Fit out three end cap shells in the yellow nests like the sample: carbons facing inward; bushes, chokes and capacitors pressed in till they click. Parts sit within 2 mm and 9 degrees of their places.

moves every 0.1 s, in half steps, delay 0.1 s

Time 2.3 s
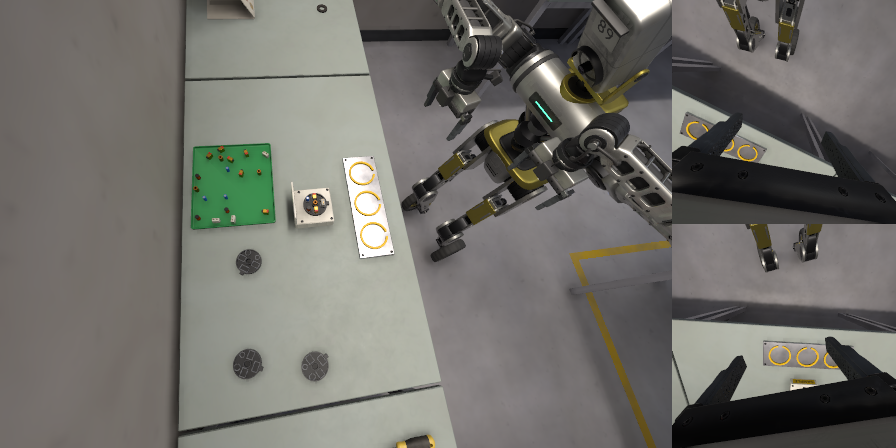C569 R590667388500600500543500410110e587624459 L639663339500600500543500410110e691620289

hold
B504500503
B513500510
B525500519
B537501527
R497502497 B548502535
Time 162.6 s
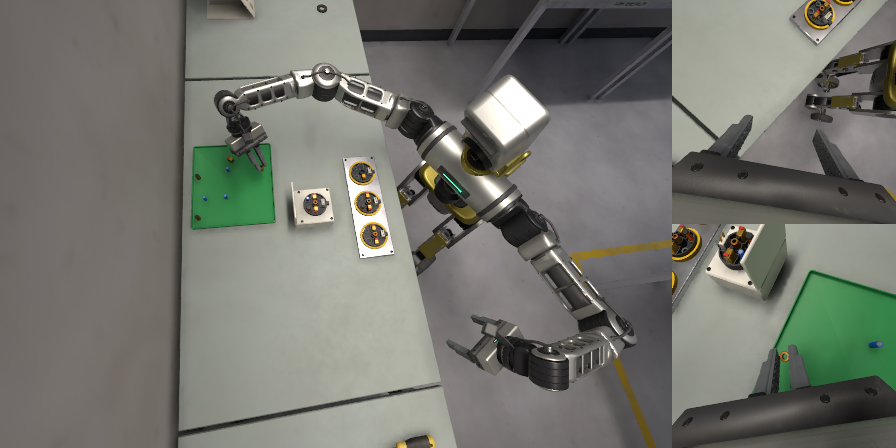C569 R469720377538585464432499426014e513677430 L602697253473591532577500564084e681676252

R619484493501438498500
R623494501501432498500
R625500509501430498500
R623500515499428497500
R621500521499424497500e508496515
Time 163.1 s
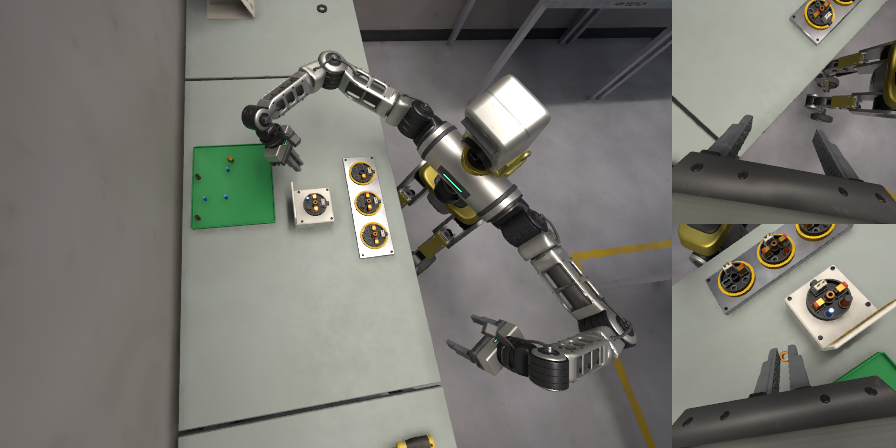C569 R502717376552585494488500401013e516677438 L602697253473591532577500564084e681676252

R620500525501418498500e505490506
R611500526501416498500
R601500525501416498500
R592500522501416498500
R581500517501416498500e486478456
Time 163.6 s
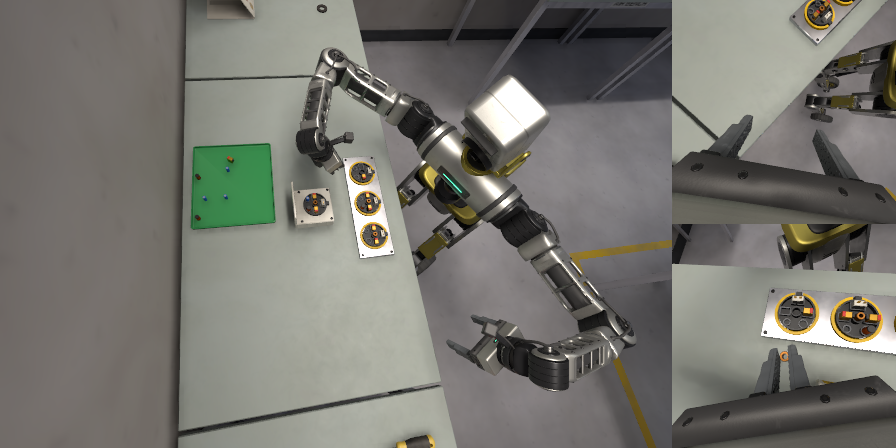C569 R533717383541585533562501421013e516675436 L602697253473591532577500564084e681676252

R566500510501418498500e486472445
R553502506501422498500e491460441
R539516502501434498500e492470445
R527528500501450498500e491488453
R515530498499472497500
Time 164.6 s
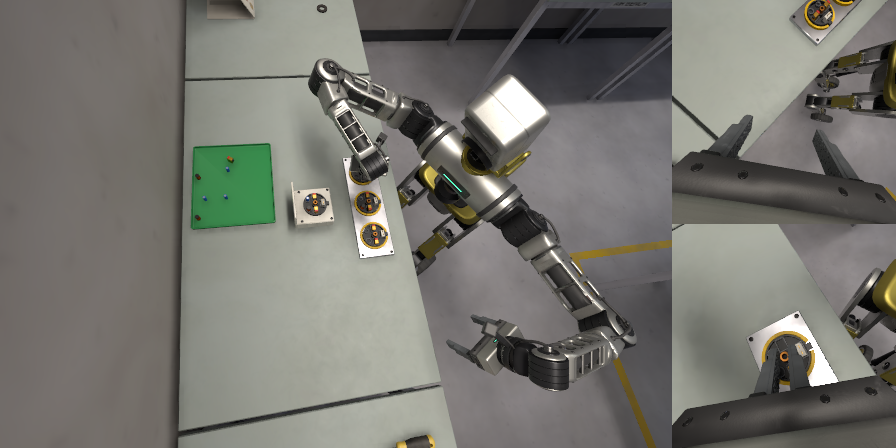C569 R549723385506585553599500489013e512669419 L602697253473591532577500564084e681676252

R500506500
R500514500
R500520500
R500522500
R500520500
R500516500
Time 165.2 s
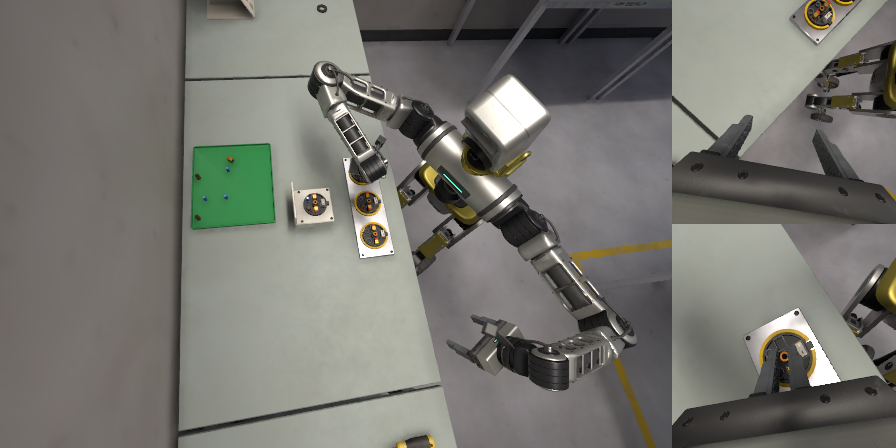C569 R549728385506585553599500489013e511671418 L602697253473591532577500564084e681676252

R500510500
R501506498
hold
R500502500
R500502500498500499500
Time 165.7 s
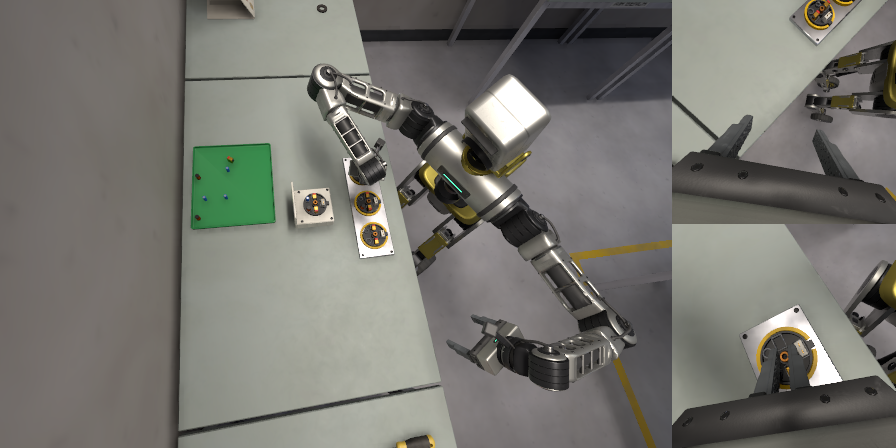C569 R549730385506585553599500489013e511672418 L602697253473591532577500564084e681676252

hold
R500502500500500500510
R500502500500500500503
R500498500498500499500
R500488500494500500500
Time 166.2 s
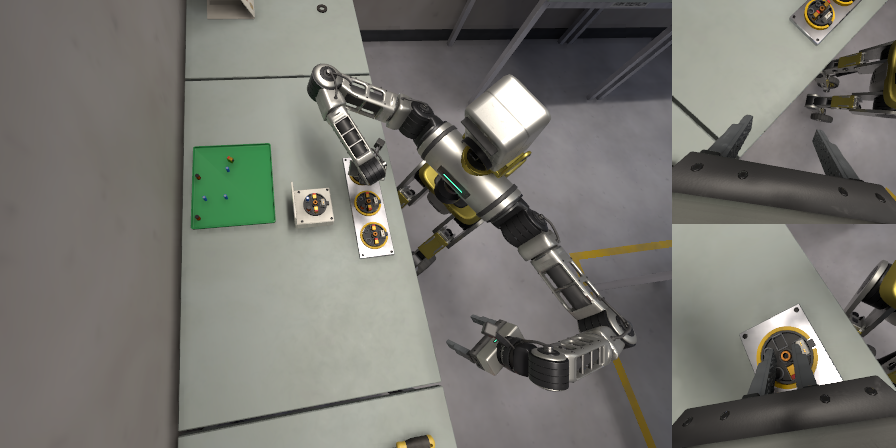C569 R549730385506585553599500489016e511672418 L602697253473591532577500564084e681676252

R500482500487500502500
R501488504485500502500
R502496507485500502500
R501500504
hold
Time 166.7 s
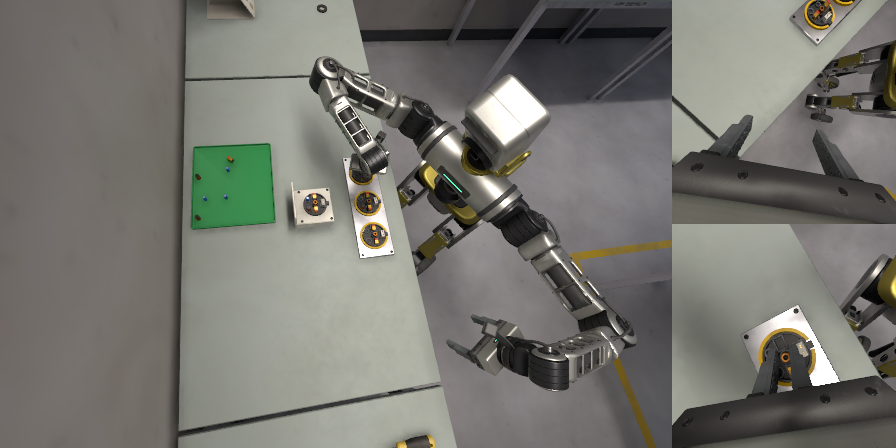C569 R549727386504591542599500489016e513672426 L602697253473591532577500564084e681676252

R500500500500500500500
R500500500500500500484
hold
hold
hold
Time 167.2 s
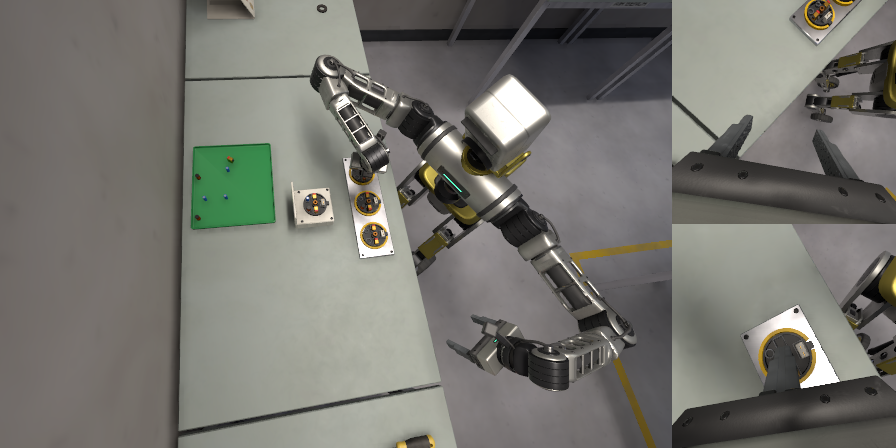C569 R549727386504591542599500489000e513672426 L602697253473591532577500564084e681676252

R500502500
R500508500e499498502
R500512500e499498502
R500514500
R500516500
R500520500
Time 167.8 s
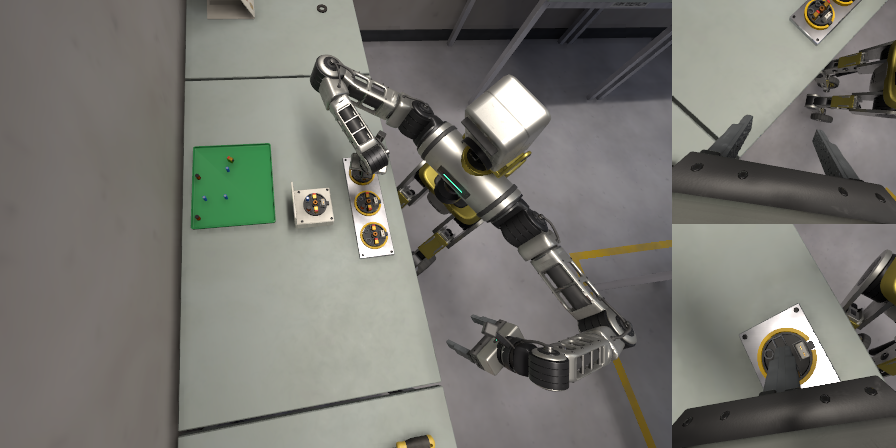C569 R549729386504590542599500489000e513672426 L602697253473591532577500564084e681676252

R498524499
R498524499
hold
hold
R498498499
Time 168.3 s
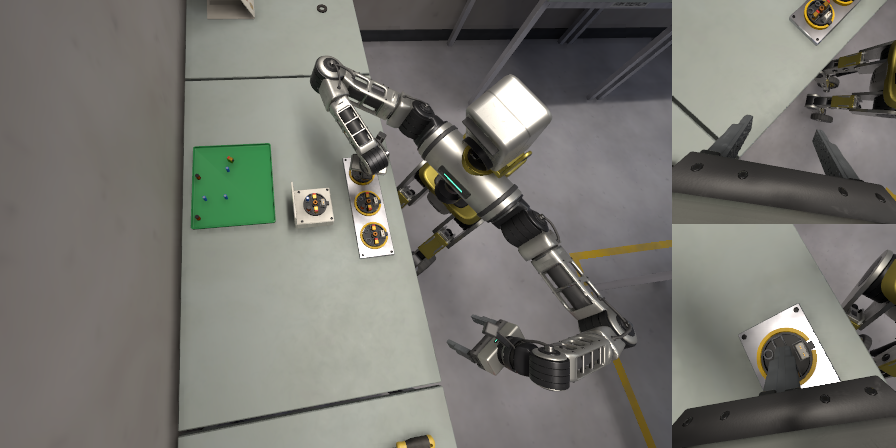C569 R549729386504590543599501489000e513672425 L602697253473591532577500564084e681676252

R496470499496502499500
R490434491498514499500
R480412477500528500528e512462508
R459416458503550499500e509466499
R443432440504572499500e504478489
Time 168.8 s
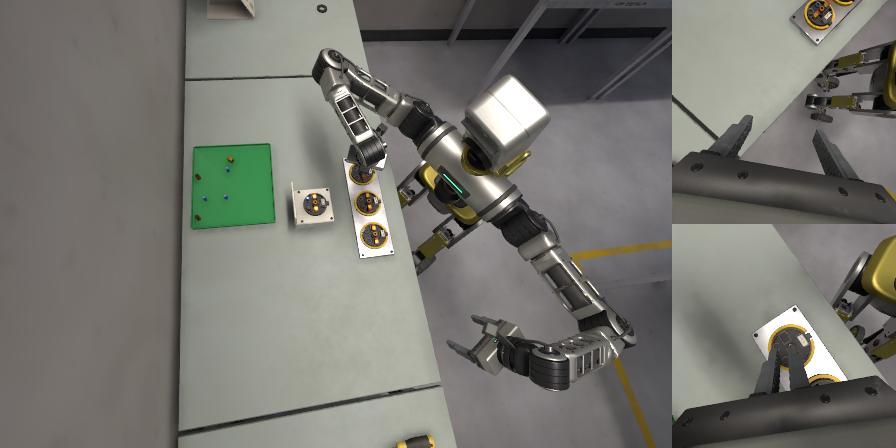C569 R544712380514590540595500467028e515666427 L602697253473591532577500564084e681675252

R435458434505582497500e499490483
R433478433505584497500e497496484
R432492437503584497500e496500486
R433498439503584499500
R432500443503586499500
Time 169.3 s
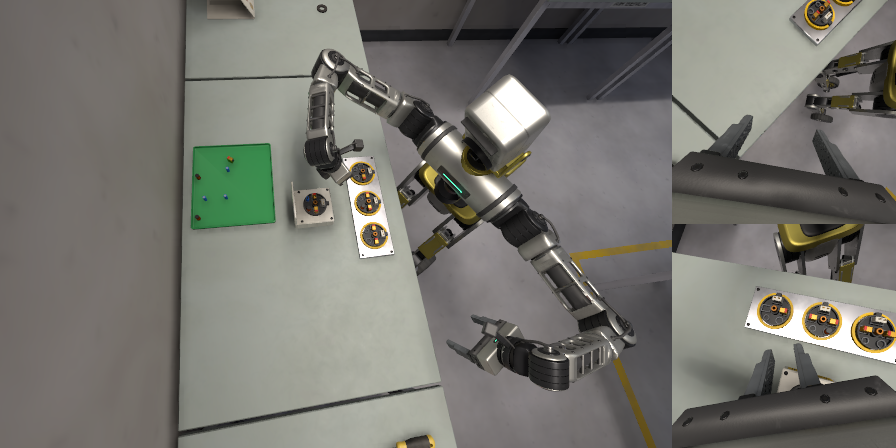C569 R526706363542588520543500410028e514665423 L602697253473591532577500564084e681676252

R433502448501586496500
R433502452499586496500e500504506
R433502458499586497500e502502513
R431500466499586497500e504502520
R431500472499586497500
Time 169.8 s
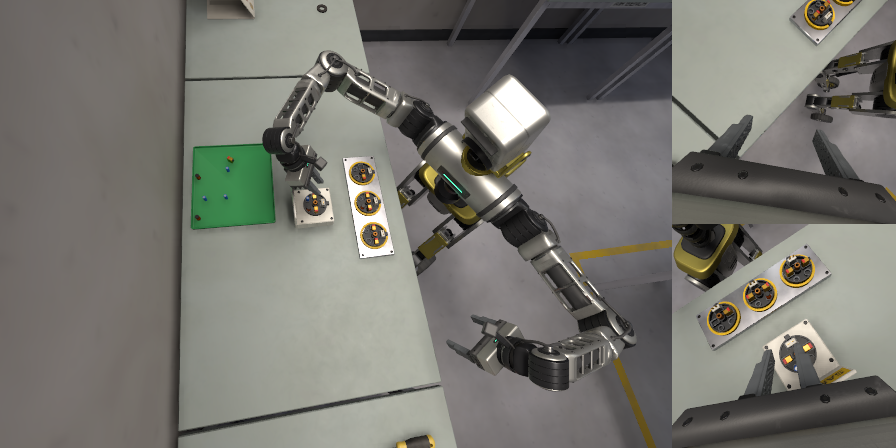C569 R507706351547586482463500407028e514666425 L602697253473591532577500564084e681676252

R433500479497584497500
R435502486497584497500
R435502494496584499500
R435500501496584499500e517502545
R434500509496586499500
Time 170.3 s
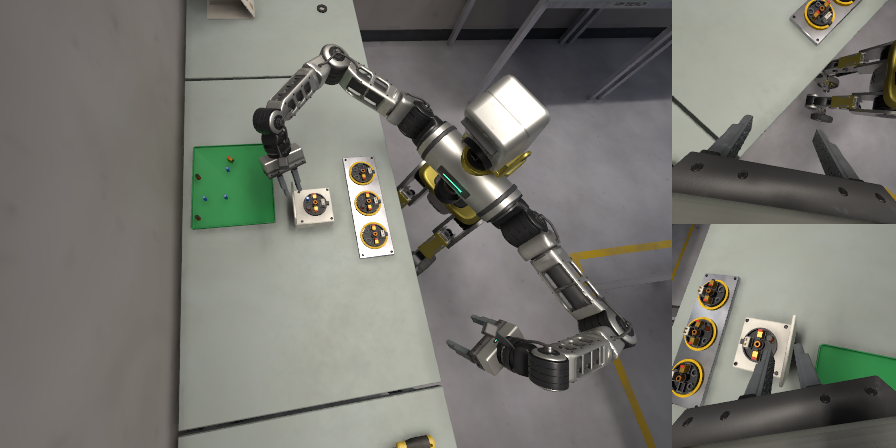C569 R488706348520585450407500462028e517668435 L602697253473591532577500564084e681676252

R434498517496586499500
R436500524496584501500
R436500530496584501500
R436500537496584501500
R436500543496584501500
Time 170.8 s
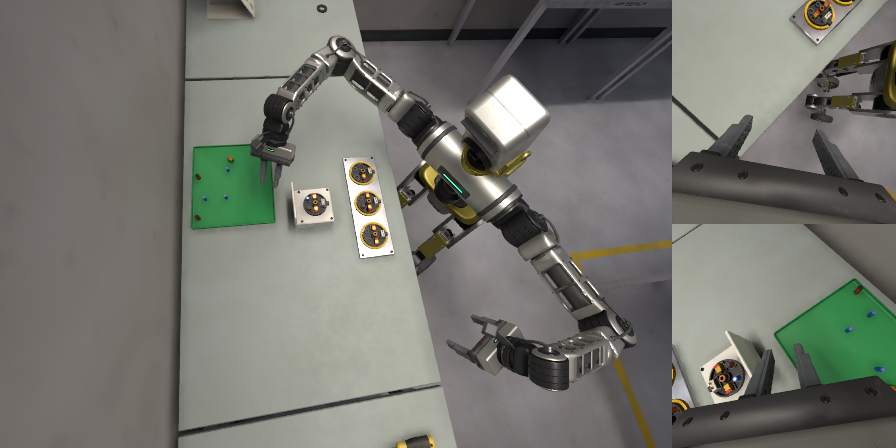C569 R470706356476582448409500542028e522670445 L602697253473591532577500564084e681676252

R436500549497584501500e503508509
R437500556497586503500e496510499
R435502560497586503500e495498490
R436504564499586504500e493484481
R437514568501586504500e486488471
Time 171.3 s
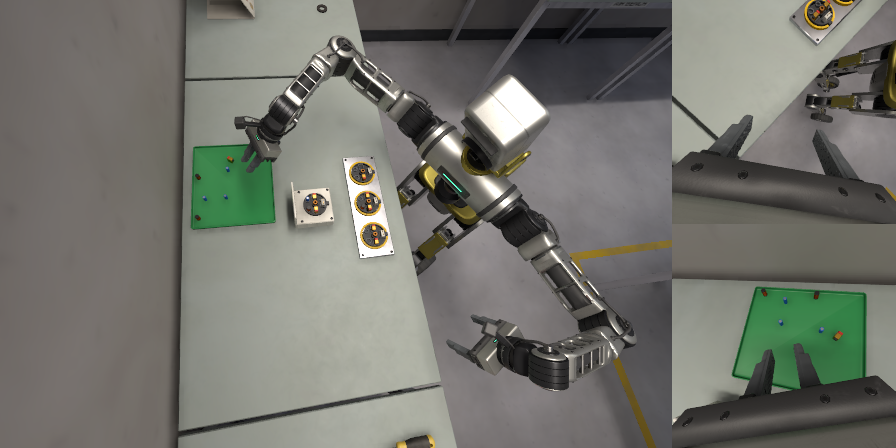C569 R453706372443580480468500595028e521670444 L602697253473591532577500564084e681676252

R437528568501584504500e480498462
R439550567499580504500
R447568561501572504500
R463576545501552503500
R480570525502530501500e484528476
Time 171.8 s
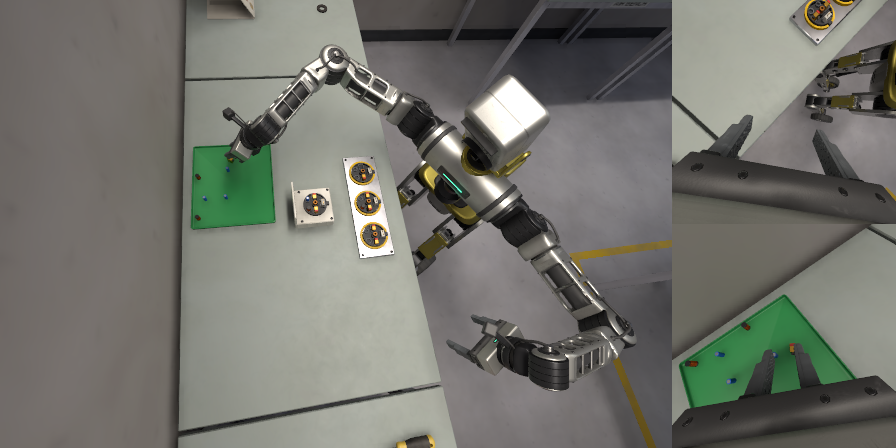C569 R438721388441578522535500594028e515672433 L602697253473591532577500564084e681676252

R492552512500514500500
R499534504
R500516500
hold
hold
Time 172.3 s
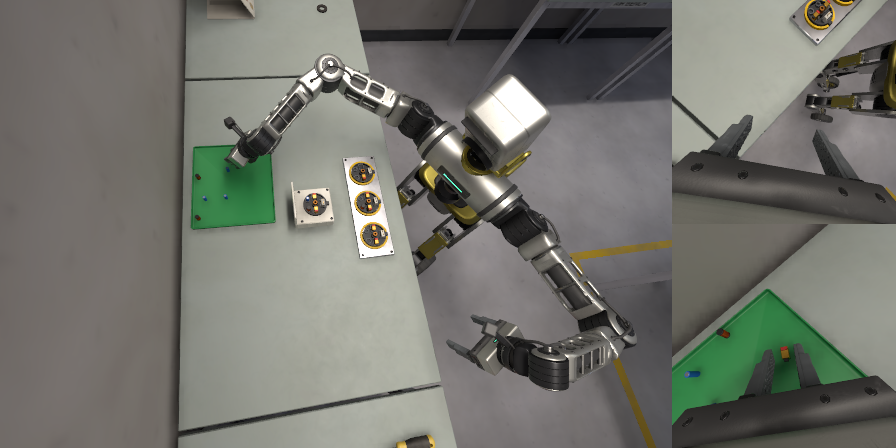C569 R437729390443578525541500591028e514676431 L602697253473591532577500564084e681675252

hold
R496508501
R493518502
R491520503
R492518504
R495512503
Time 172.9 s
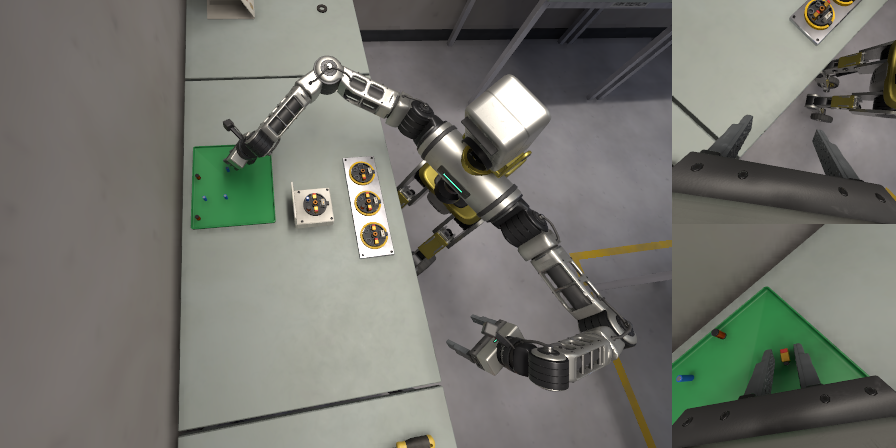C569 R435733391443578525540500591028e513677431 L602697253473591532577500564084e681675252

hold
hold
R500500500500500500472
hold
hold
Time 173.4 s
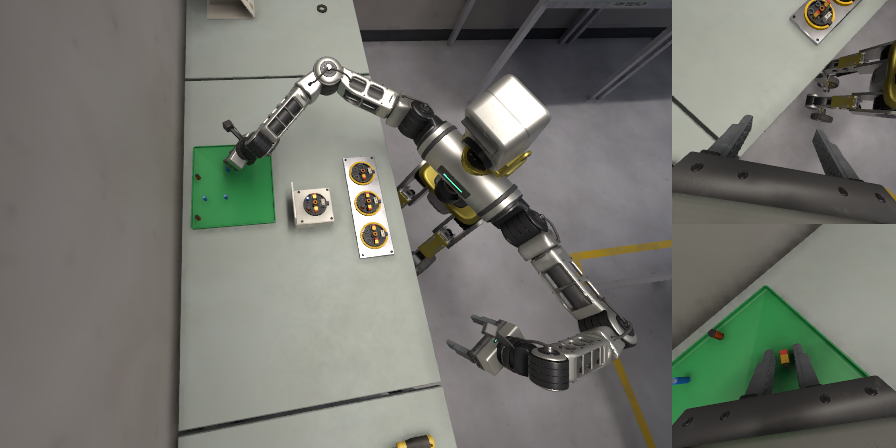C569 R435733391443578525540500591011e513677430 L602697253473591532577500564084e681675252

hold
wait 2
R500484500
R499464496500498500500
R503440476500488500500
R505426451502474501500
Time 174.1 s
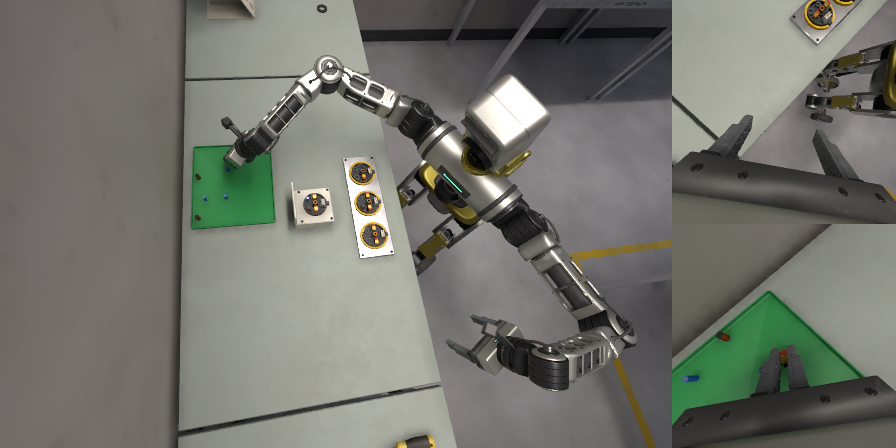C569 R435726389442578523537500593011e514675431 L602697253473591532577500564084e681675252

R511436418502456501500
R521458391500442500500e499478483
R532478378500436500500
R542492377500436500500
R551500382498436499500
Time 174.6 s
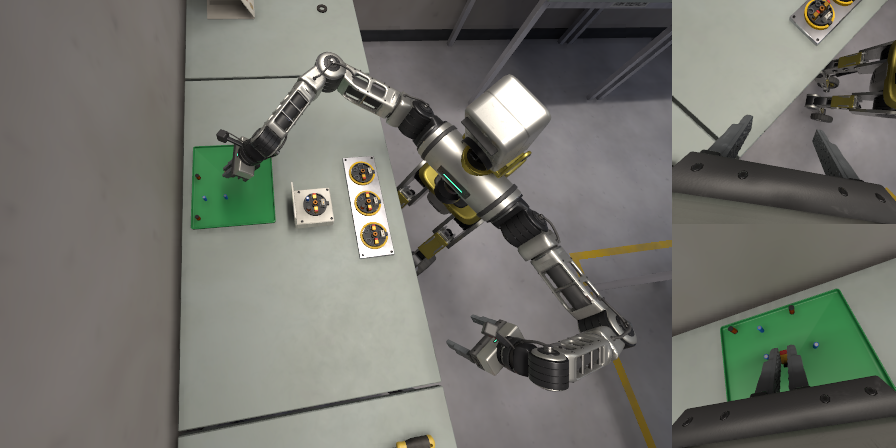C569 R442716360438578491485499599011e513671426 L602697253473591532577500564084e681676252

R560500387498434499500
R571500392500434500500e498498487
R580500399500436500500e498494485
R588500406498436499500
R594500412499434497500
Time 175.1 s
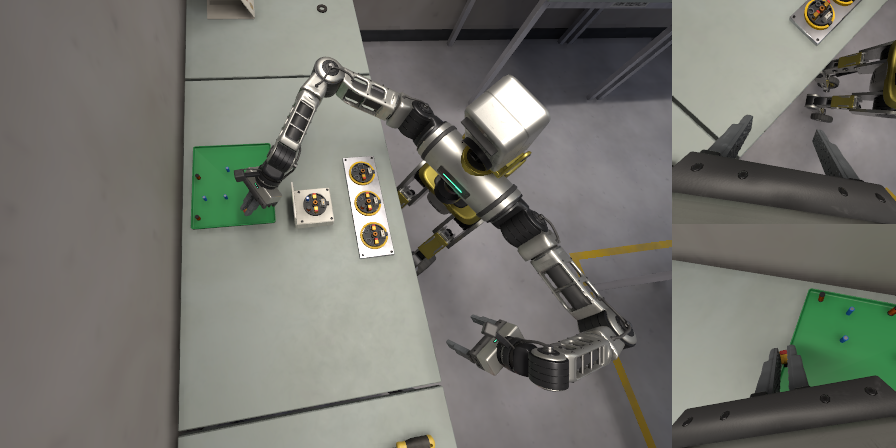C569 R462716330455578456430499571011e512671422 L602697253473591532577500564084e681676252

R602500423501434498500
R609500433500434500500
R616500444498432499500
R621500456498430499500e496508486
R625500470500430500500
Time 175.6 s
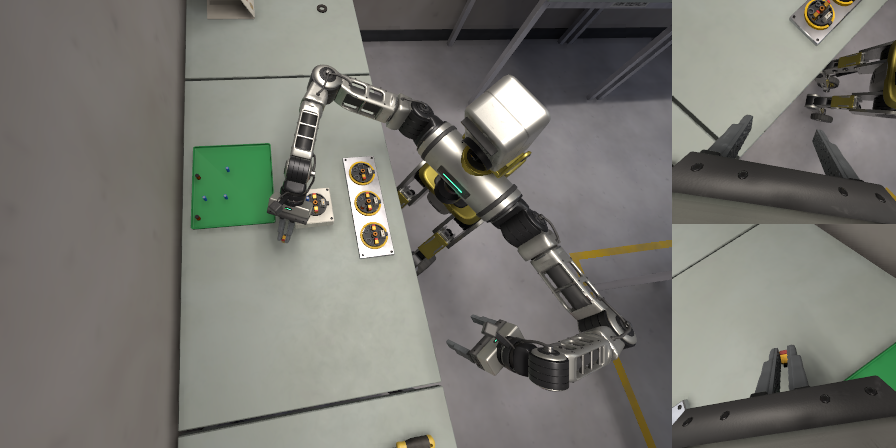C569 R493716312491578438401500514011e511673417 L602697253473591532577500564084e681676252

R627500481500428500500
R627502496501426498500
R627500510501426498500
R625500528500424500500
R623502542500422500500e498510487
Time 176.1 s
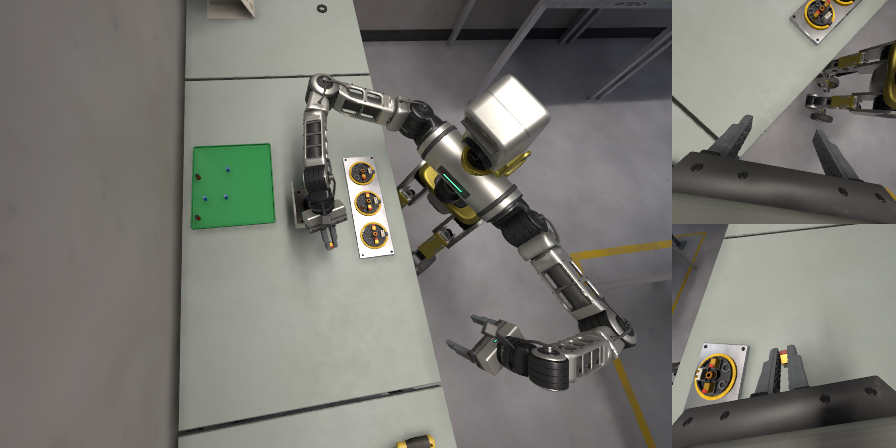C569 R528715312533578446415499447011e509678413 L602697253473591532577500564084e681676252

R616502559503420499500
R607500573503418499500
R594500588502416501500
R582502599502414501500
R566502611503414499500e499504496
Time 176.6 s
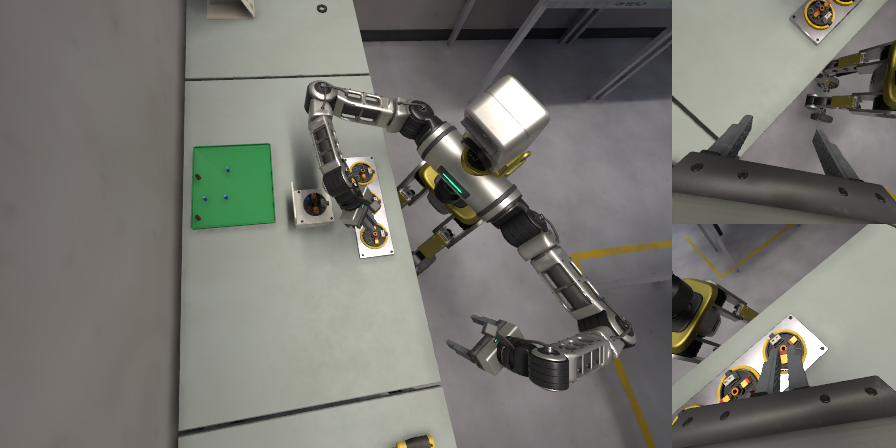C569 R557715333561578486478499402011e509681411 L602697253473591532577500564084e681676252

R550500616503412499500e499502497
R532500621502412501500e499506497
R515502620502410501500e499506497
R495502616502410501500e500500500
R481500609502412501500
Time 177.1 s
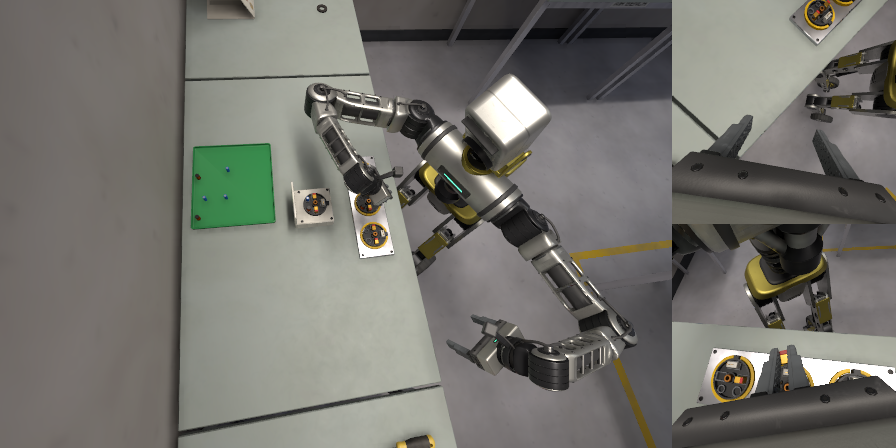C569 R565715365551578536559499419011e509682411 L602697253473591532577500564084e681676252

R467500601501412503500e503486505
R456502589501412503500e505460512
R448502574501414503500e510442514
R442504559501416503500e514436515
R448520540501430503500e512456510
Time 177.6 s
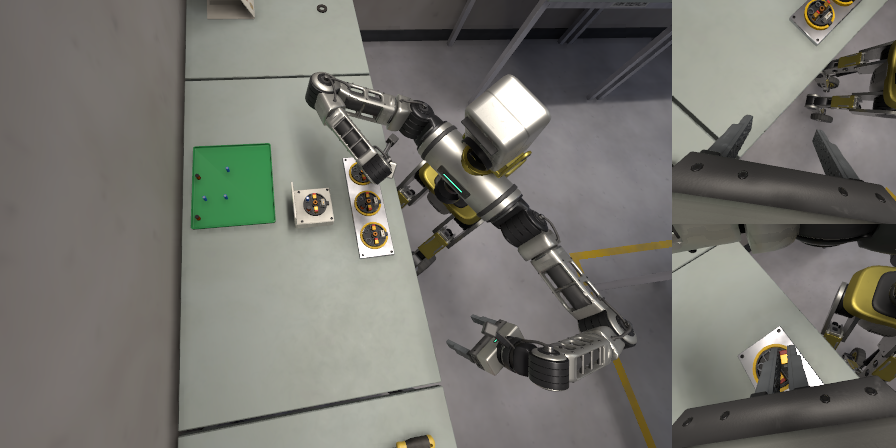C569 R554716387508578562599499488011e511671414 L602697253473591532577500564084e681676252

R459534525501448503500e505484504
R476534511501470503500e501496496
R491526503500488500500e499502497
R498514499
R500506500
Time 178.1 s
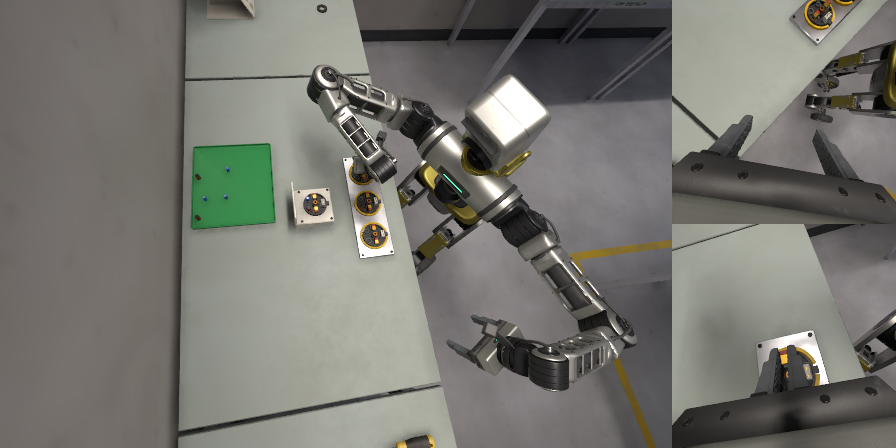C569 R548723391491577563599499514011e511670414 L602697253473591532577500564084e681675252

hold
hold
R500506500499498502500e501494498
R500514500e502490494
R500520500e502492492
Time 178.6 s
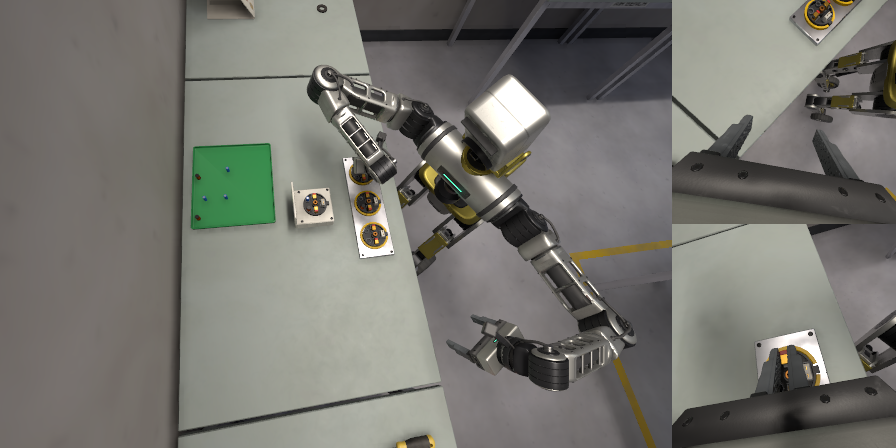C569 R548725391490577562599500515011e511669413 L602697253473591532577500564084e681676252

R500522500e500498494
R500520500e499498496
R500516500e501494496
R501512498e501492496
R500508500e501492496
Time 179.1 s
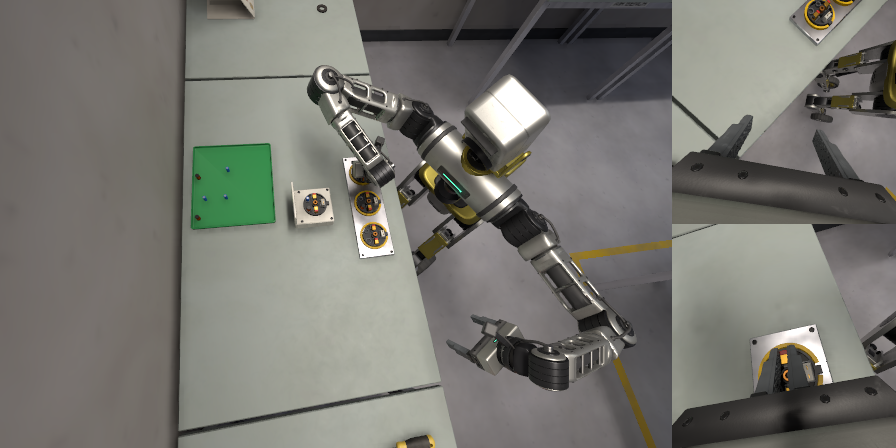C569 R548730391490578562599500515011e512668412 L602697253473591532577500564084e681676252

R500504500e501494498
hold
hold
hold
R500502500500500500510
R500500500500500500507
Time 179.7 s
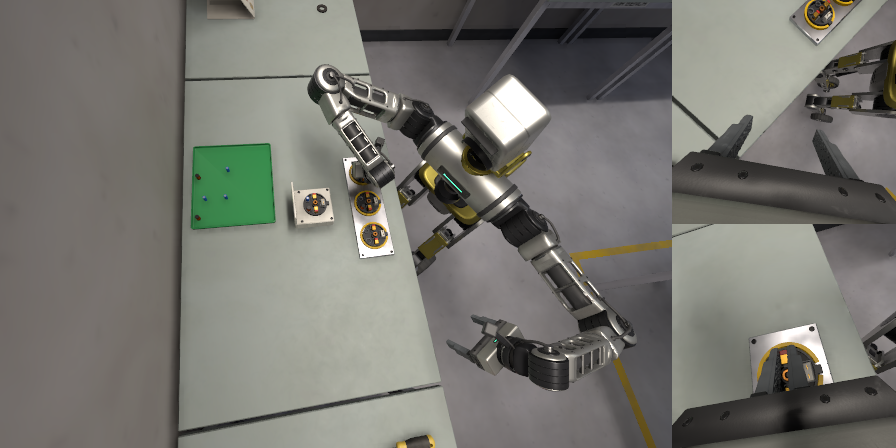C569 R548730391490577562599500515011e512667411 L602697253473591532577500564084e681676252

hold
hold
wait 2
R500484500
R496464501500504500500
R474446496500522500500
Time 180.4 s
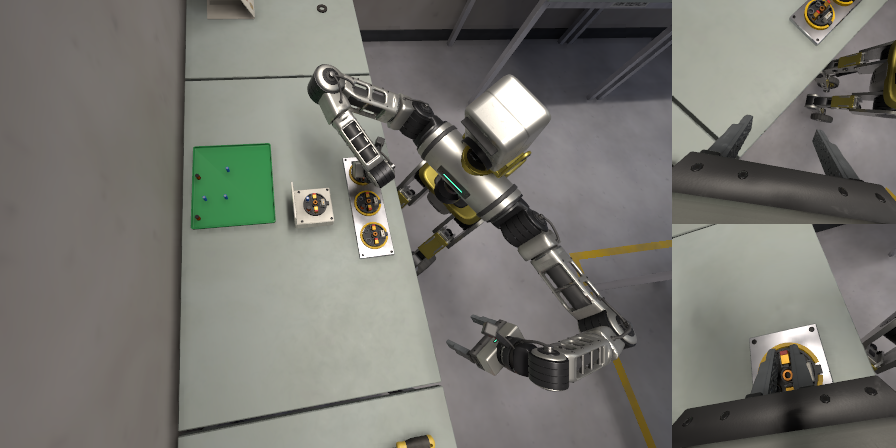C569 R548728391490577563599500515018e512665413 L602697253473591532577500564084e681676252

R450436493500544500512e518480564
R426454489503566499500e516492564
R410480487503580499500e512502550
R402498486503586499500e507504531
R400502486504588501500e503504516
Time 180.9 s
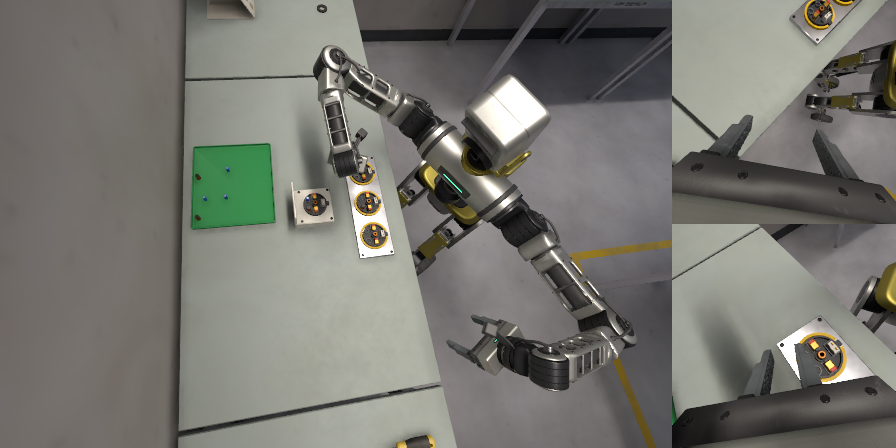C569 R530717388526577558592499460030e516664428 L602697253473591532577500564084e681676252

R400502484504588501500e499508504
R401502482503588499500e495512496
R404502479503588499500e491516489
R405504477503588499500e489518482
R406504473503588499500e490516478
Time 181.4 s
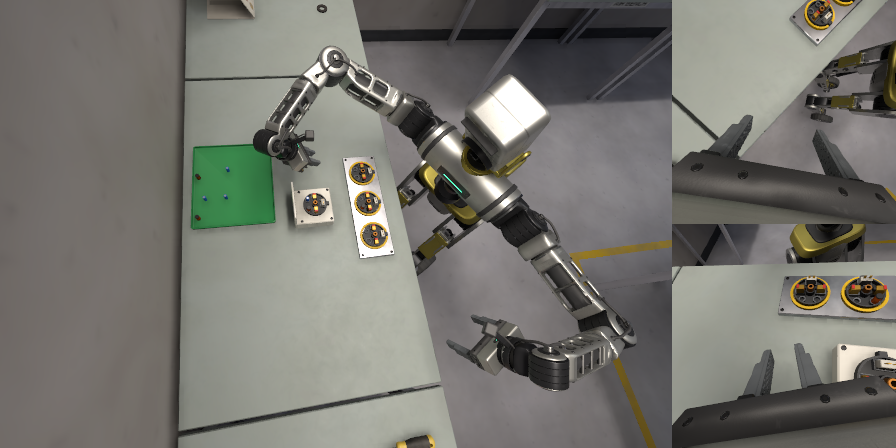C569 R503716383563575520530499405030e514667426 L602697253473591532577500564084e681676252

R406502471500588500500e487524481
R408502467500588500500e488532486
R409504463501590498500e490528486
R410504459501590498500e494522494
R411504456500590500500e499520510
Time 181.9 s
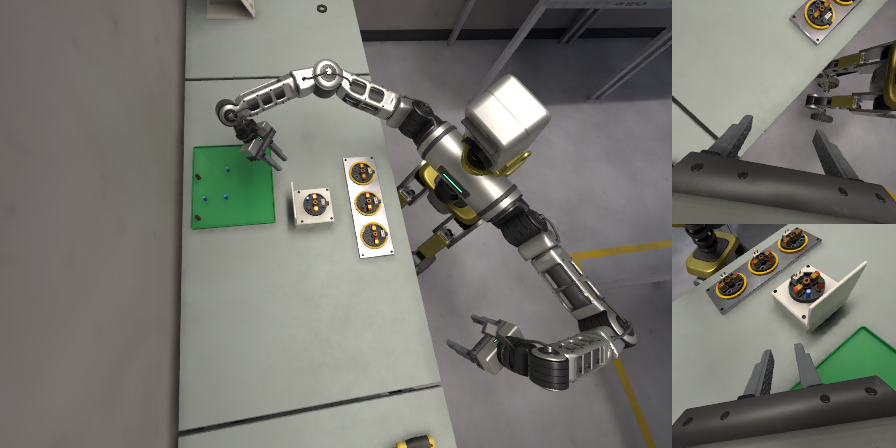C569 R477717375558574465448500414030e511674422 L602697253473591532577500564084e681676252

R412504454498590499500e502510520
R412502452498590499500
R414502448498590499500
R416502447498590499500
R417502445498590499500e509496519
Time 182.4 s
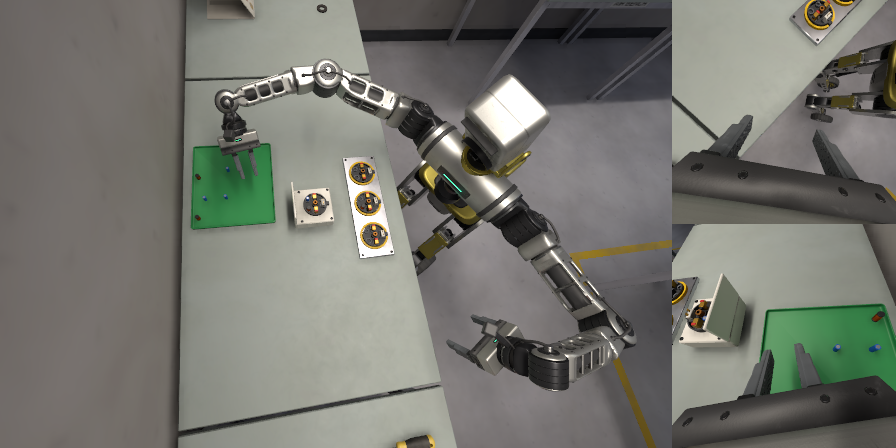C569 R453717362513572432402500482030e513674428 L602697253473591532577500564084e681676252

R418500441497590501500e501496503
R420502440497590501500
R423502438497588503500
R425508437497584503500
R429516438497580503500
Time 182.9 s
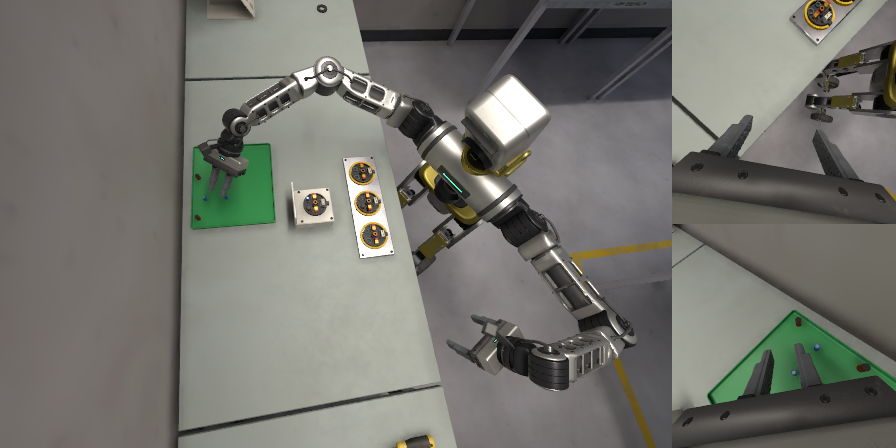C569 R431717347457571444421500561030e512668417 L602697253473591532577500564084e681676252

R442530451499566504500
R459546462499550504500
R476548478499530502500
R491538489e497528476
R499522496e499516497
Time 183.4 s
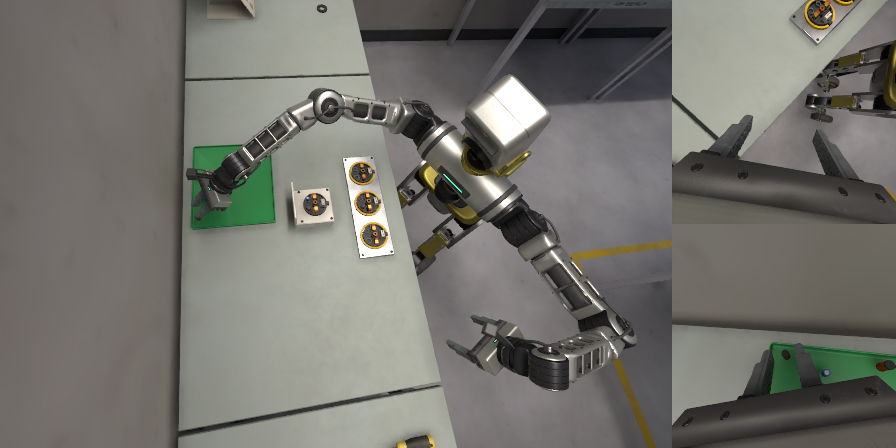C569 R419726337435570469457500590030e511671395 L602697253473591532577500564084e681676252

Re498506499
hold
hold
hold
hold
R497512497
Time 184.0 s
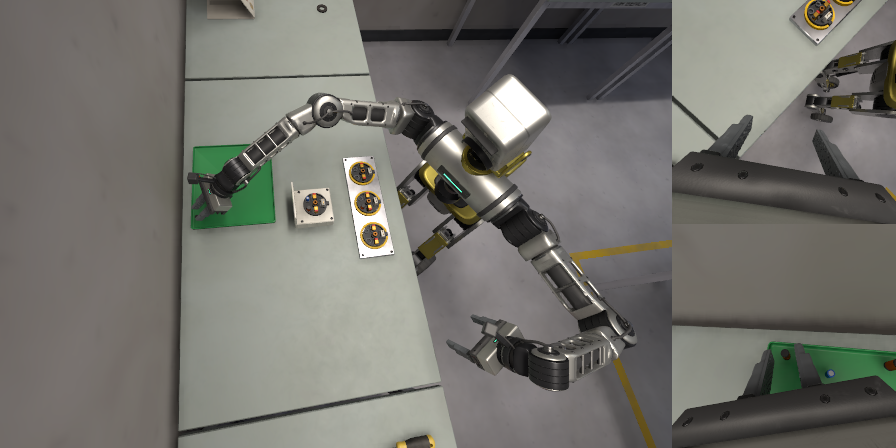C569 R419728337435570469457500590030e511672395 L602697253473591532577500564084e681675252

R492522493500502500500
R490522493e499530489
R493516496e497528497
R494512500
hold
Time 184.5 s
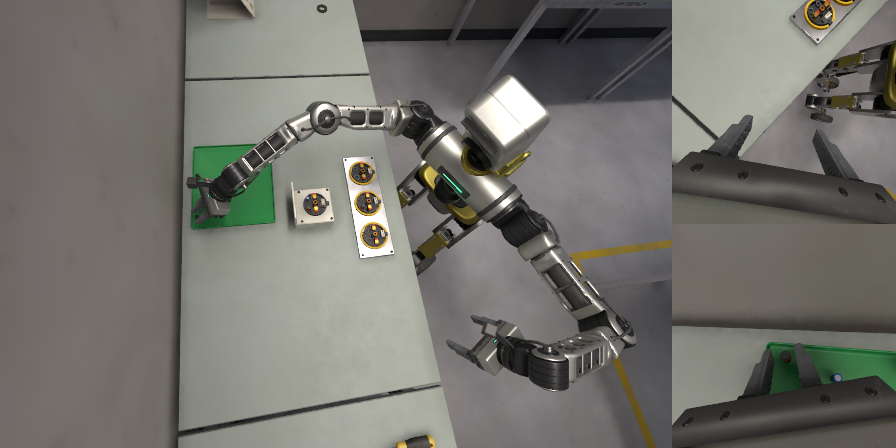C569 R417733336435570469458500591030e510678392 L602697253473591532577500564084e681676252

hold
hold
R501500498500500500470
hold
R500500500
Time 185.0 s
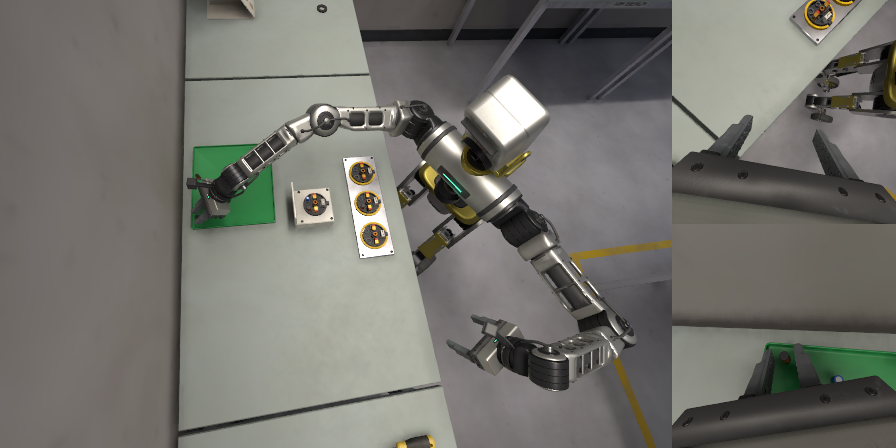C569 R416733336435570469458500591012e510679392 L602697253473591532577500564084e681676252

hold
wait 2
R500484500e498500508
R503466499e498490512
R512440495e500472519
R529420488e503460532
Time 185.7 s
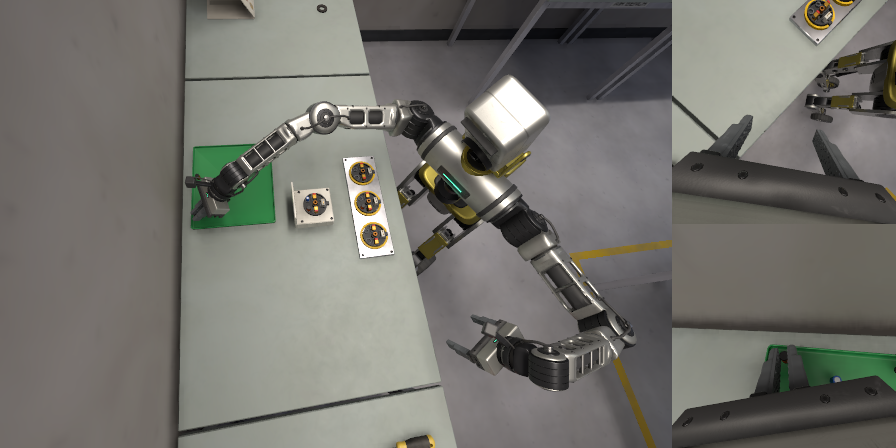C569 R417728336435570470458500591011e510676395 L602697253473591532577500564084e681676252

R557420478500504500500e504456541
R583432469500506500500e506456540
R600448462500506500500e511454531
R609466460500508500500e512456514
R612484462501508498500e509472505
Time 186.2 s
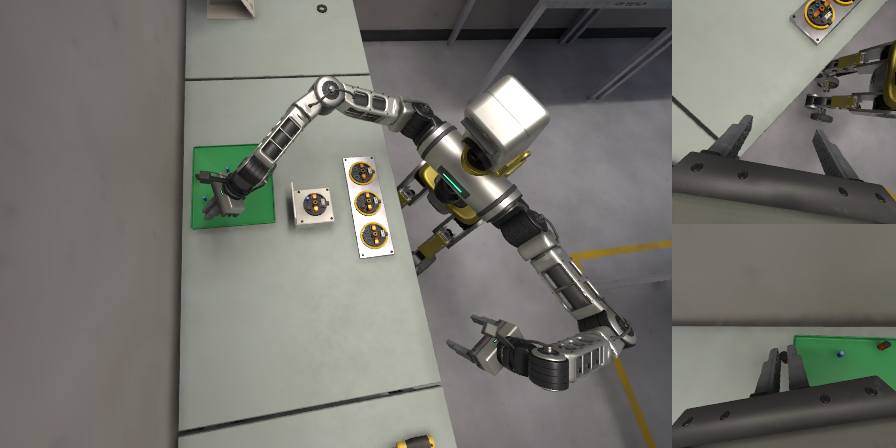C569 R437709328433569472462500592011e513663404 L602697253473591532577500564084e681675252

R614496462501508498500e508480496
R617502467501508498500
R620504470503508499500
R621504475503508499500
R621506481501508498500
